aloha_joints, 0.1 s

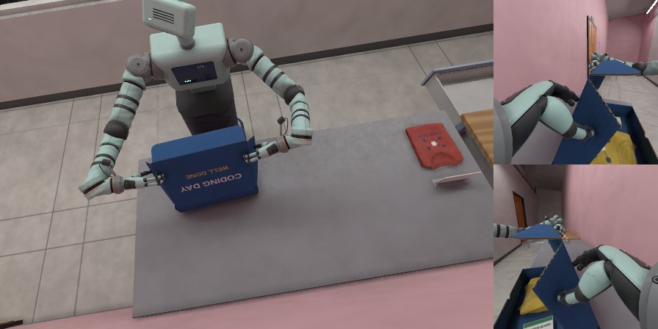R joints 75 40 -12 47 155 -126 23, 587 -192 1073, -51 56 -66, 55 80 25, 54, tips 13 6 105, 18 72 106, 3 73 105. L joints 64 52 -20 72 151 -97 20, 562 182 1073, -40 -64 -66, -67 70 -26, 54, tips 13 -6 105, 18 -73 106, 3 -73 105. Torso joints 207. Base. Camera 970 146 1889, -40 1 -92, 17 98 -6
[1.115, 0.906, -0.342, 1.257, 2.630, -1.690, 0.349, 0.67, 0.013, -0.006, 0.105, 0.018, -0.073, 0.106, 0.003, -0.073, 0.105, 1.308, 0.706, -0.205, 0.814, 2.705, -2.199, 0.410, 0.67, 0.013, 0.006, 0.105, 0.018, 0.072, 0.106, 0.003, 0.073, 0.105, 0.207, 0.000, 0.000, 0.000]

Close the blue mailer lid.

[1.069, 0.910, -0.318, 1.323, 2.575, -1.596, 0.358, 0.68, 0.013, -0.006, 0.105, 0.018, -0.073, 0.106, 0.003, -0.072, 0.105, 1.234, 0.712, -0.170, 0.939, 2.636, -2.073, 0.417, 0.67, 0.013, 0.006, 0.105, 0.018, 0.071, 0.106, 0.003, 0.073, 0.105, 0.207, 0.000, 0.000, 0.000]
